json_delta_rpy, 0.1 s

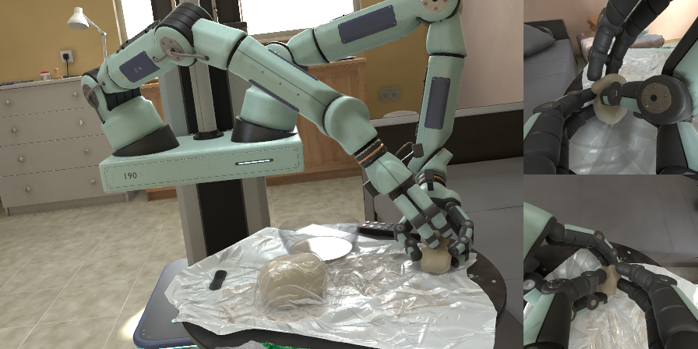R 499 472 574, 23 53 -82, 97 -7 23, 14, tips 0 -18 175, 15 17 177, -15 20 178. L 495 474 532, 87 -25 -42, -27 -96 0, 46, tips 0 35 177, 15 -33 178, -15 -34 178. Camera 1416 198 950, -97 -4 -24, -1 99 -12

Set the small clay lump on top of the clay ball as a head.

{"right": {"position": {"x": 0.4, "y": -0.1, "z": 1.0}, "grip": 0.00}, "left": {"grip": 0.21, "thumb": {"thumb_x": 0.0, "thumb_y": -2.0, "thumb_z": -0.1}, "index": {"index_x": 0.0, "index_y": 2.2, "index_z": 0.0}, "middle": {"middle_x": 0.0, "middle_y": 1.0, "middle_z": -0.1}}}
